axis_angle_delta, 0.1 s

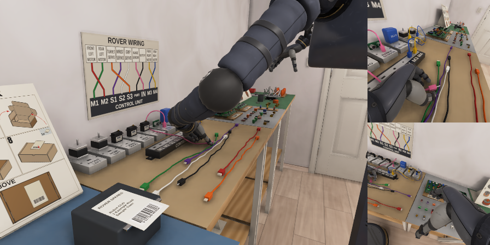R 466 -275 289, -13 31 -94, 92 39 0, 96, tips 15 -12 123, 21 106 124, 4 106 125, -13 107 122, -28 104 102. L 421 222 15, -24 -65 -72, -94 34 0, 16, tips 16 -25 124, 15 -69 126, 7 -44 74, -10 -40 66, -21 -39 59. Base. Camera -299 825 335, 80 -54 -25, -55 -83 2

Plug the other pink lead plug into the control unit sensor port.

right position: 0.0 0.0 0.0
left position: -0.1 0.0 -0.1; rotation: 0.93 0.26 -0.24 0.3; gripper: 1.6; thumb: -0.1 0.0 0.0; index: 0.0 0.0 0.0; middle: 0.0 0.0 -0.1; ring: 0.0 0.0 0.0; little: 0.1 0.0 0.0
base: 0.0 0.0 0.0
